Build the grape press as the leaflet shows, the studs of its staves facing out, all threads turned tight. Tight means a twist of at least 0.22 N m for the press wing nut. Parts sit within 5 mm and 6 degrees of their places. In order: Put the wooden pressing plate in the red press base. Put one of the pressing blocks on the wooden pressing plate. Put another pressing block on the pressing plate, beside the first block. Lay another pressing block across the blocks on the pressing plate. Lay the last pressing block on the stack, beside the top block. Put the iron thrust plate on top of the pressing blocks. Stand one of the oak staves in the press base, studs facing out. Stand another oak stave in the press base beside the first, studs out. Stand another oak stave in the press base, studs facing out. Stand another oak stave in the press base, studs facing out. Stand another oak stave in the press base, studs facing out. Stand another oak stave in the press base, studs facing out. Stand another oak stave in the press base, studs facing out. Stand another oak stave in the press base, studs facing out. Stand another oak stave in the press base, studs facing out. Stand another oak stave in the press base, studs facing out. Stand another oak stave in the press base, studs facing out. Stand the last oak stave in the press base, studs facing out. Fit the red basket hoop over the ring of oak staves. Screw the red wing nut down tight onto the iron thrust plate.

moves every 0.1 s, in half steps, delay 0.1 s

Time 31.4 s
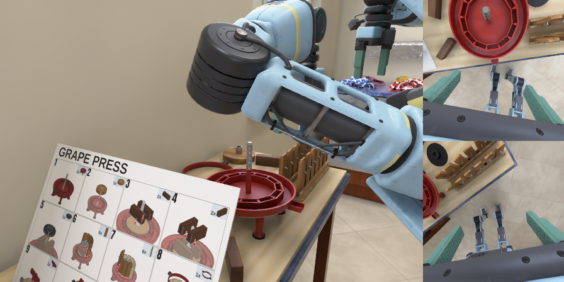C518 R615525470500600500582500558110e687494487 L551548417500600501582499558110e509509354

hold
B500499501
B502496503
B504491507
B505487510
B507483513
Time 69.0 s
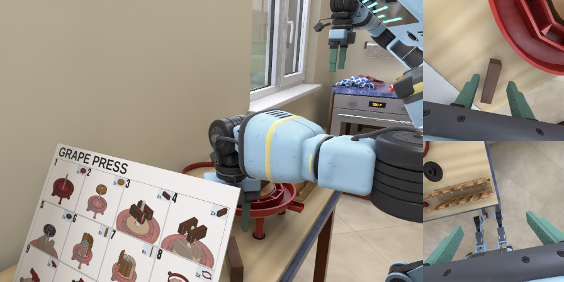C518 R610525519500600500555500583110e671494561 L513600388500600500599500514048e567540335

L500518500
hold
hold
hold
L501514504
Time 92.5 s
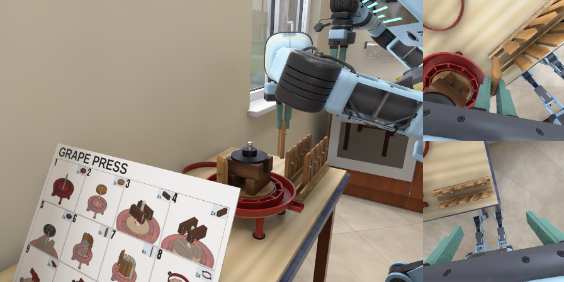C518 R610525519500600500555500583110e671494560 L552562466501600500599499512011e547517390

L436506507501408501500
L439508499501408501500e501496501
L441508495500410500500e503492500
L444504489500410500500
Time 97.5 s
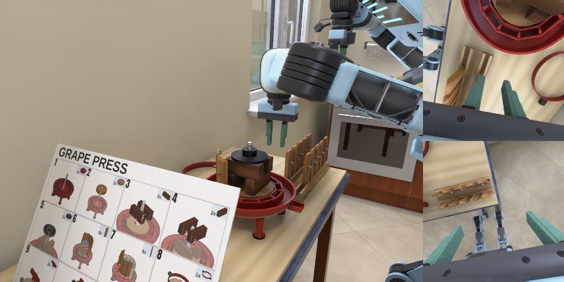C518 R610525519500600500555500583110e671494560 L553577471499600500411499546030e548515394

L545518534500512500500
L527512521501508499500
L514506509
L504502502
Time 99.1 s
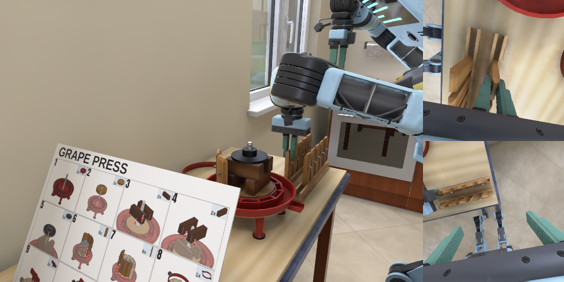C518 R610525519500600500555500583110e671494560 L563590479500600500417500555011e548519406

L490414498500514500500
L473406498500534500500e510464485
L455412495500556500500
L442436494500572500500
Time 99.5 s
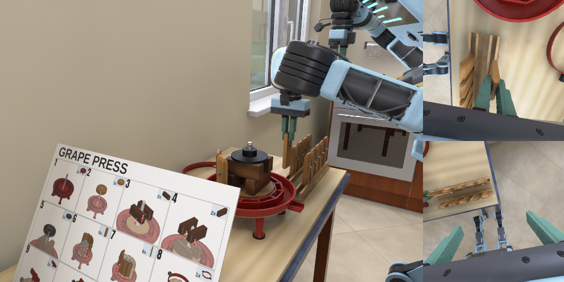C518 R610525519500600500555500583110e671494561 L561573479500600500425500566011e550513403

L434462490500584500500
L433484486500592500500e493514487
L434496482500594500500e494516484
L437504476500594500500e492520483
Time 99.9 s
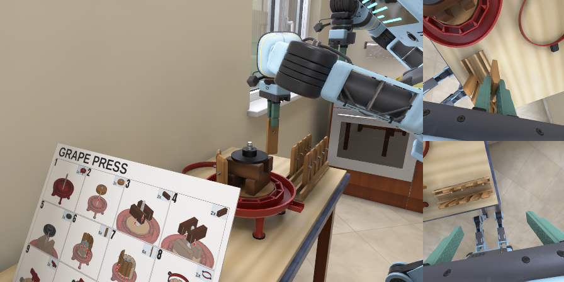C518 R610525519500600500555500583110e671494560 L547563477501600500477500597011e549514400

L439506475501594501500e491524481
L440504471501594501500e492520480
L443508465500596500500e494518479
L446506463500596500500e495518474
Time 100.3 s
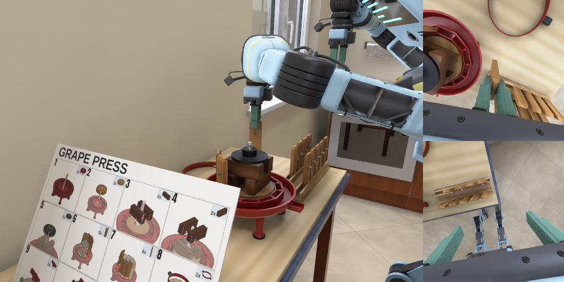C518 R610525519500600500555500583110e671494560 L533564471500600500546500589011e547518396

L448506458500594500500e497514473
L451506453500594500500
L454506450501596501500
L457506447501594501500
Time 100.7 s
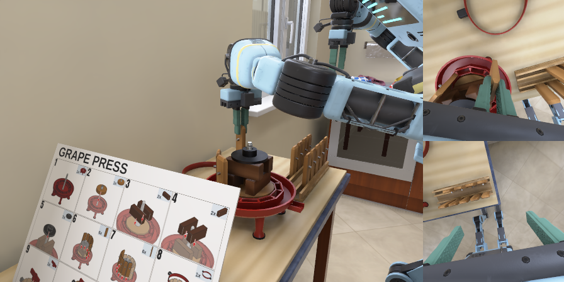C518 R610525519500600500555500583110e671494560 L521565462501600500593499536011e546522390

L457504445499592501500e503510462
L465504448499582501500e503504468
L472504455500568500500e504504469
L481504468500550500500
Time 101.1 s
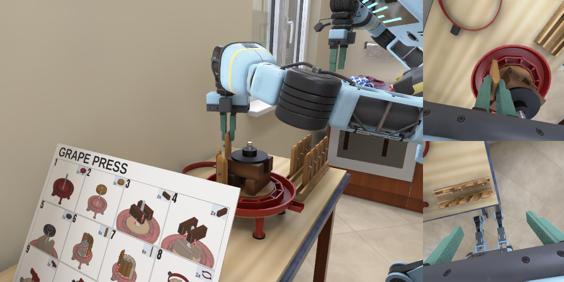C518 R610525519500600500555500583110e671494560 L512566450500600500595500470011e546525382

L488502478500532500500
L495500491500516500500
hold
hold
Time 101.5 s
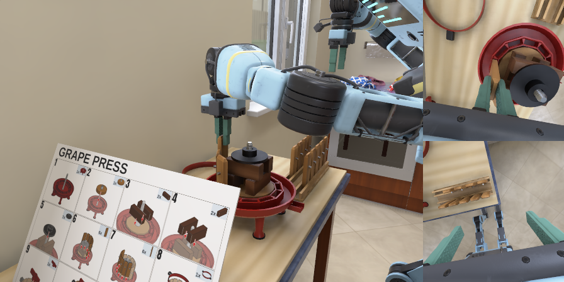C518 R610525519500600500555500583110e671494561 L509567444500600500584500445011e547526379

L504510499
L506520497499500501500
L501528499
L500530500
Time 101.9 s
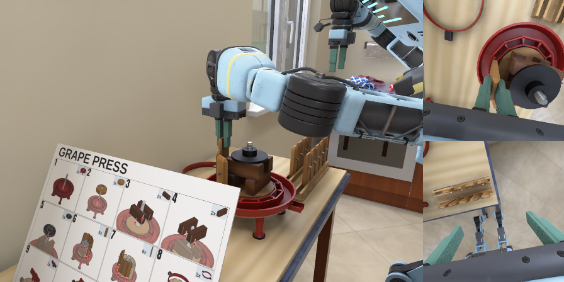C518 R610525519500600500555500583110e671494560 L510569444500600500584500445011e546527378

L500530500
L500524500
hold
L500506500
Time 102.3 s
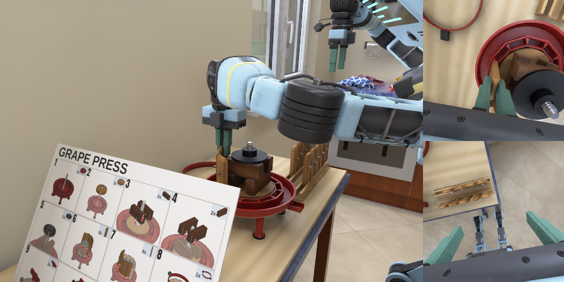C518 R610525519500600500555500583110e671494561 L510575444500600500584500445011e546529377

hold
hold
L500504500500500500510
L499502501500500500508
L499490501
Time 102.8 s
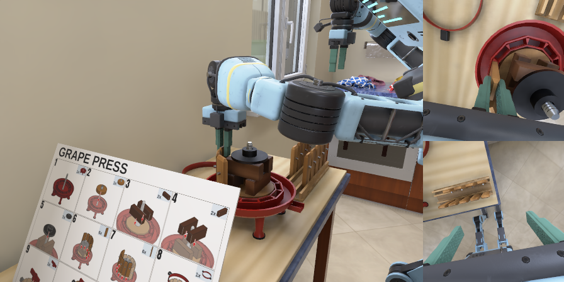C518 R610525519500600500555500583110e671494561 L510575444499600500584500445019e546530377

L501474501
L508458503
L518450508
L545464519e504476502
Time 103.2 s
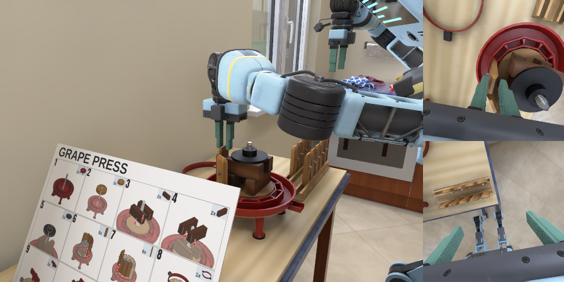C518 R610525519500600500555500583110e671494561 L511569445499600500584500445019e546528378

L570490528500500500511
L588510536
L598524541
L602530542
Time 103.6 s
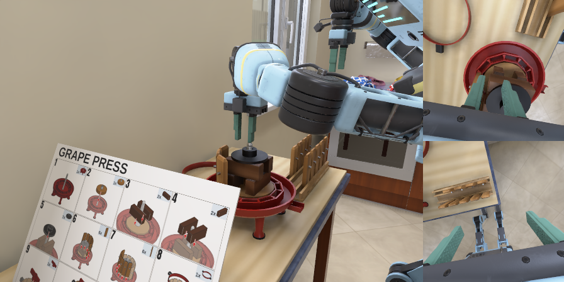C518 R610525519500600500555500583110e671494561 L527567452499600500584501445030e547525378

L605530542e496500525
L603530544500500497500e496498534
L603530544e496498542
L602530542e497498552
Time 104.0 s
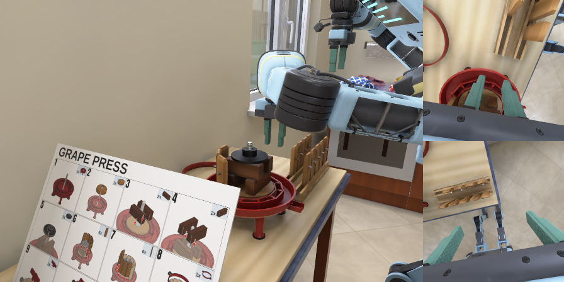C518 R610525519500600500555500583110e671494561 L550574461500600500584500445030e546526384

L600528541
L591526536
L577522533
L554514523
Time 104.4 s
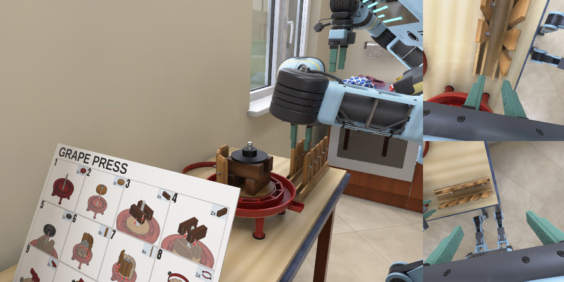C518 R610525519500600500555500583110e671494561 L571580470500600500584500445030e545526396

L532508514
L514504506
L504502502
hold
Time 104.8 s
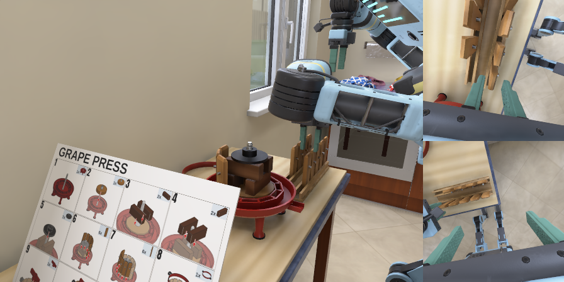C518 R610525519500600500555500583110e671494561 L577582473500600500584500445030e546526403

hold
L499518499
L499534499
L499540501e497514503
L499538501500500500470
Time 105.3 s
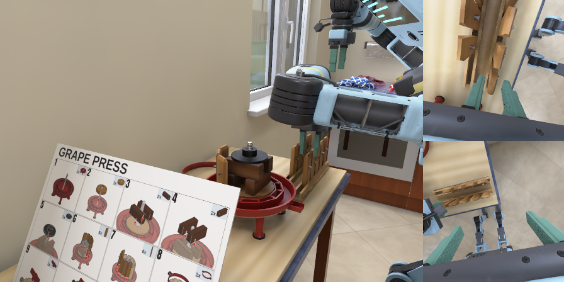C518 R610525519500600500555500583110e671494561 L577586472500600500584500445030e545528403

L500524500
hold
L500502500
hold
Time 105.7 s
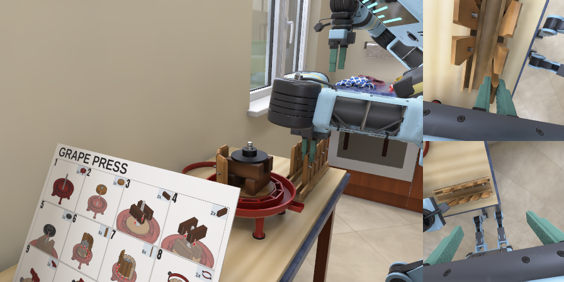C518 R610525519500600500555500583110e671494560 L577591473500600500584500445011e545530403

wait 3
L500488500
L500472500
L494446500500496500500
L487426501500486500500
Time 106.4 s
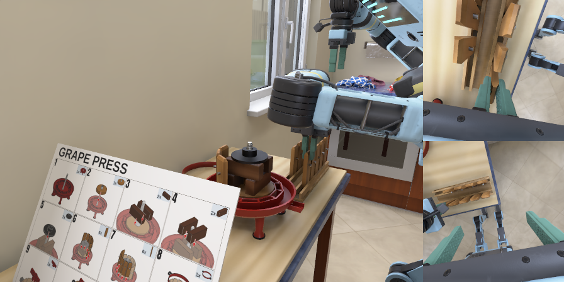C518 R610525519500600500555500583110e671494561 L577588473500600500584500445011e545529403

L467420506500466500500e507458490
L449430509500446500500e509458489
L433452507500428500500e506472486
L422472501499416501500e503484486
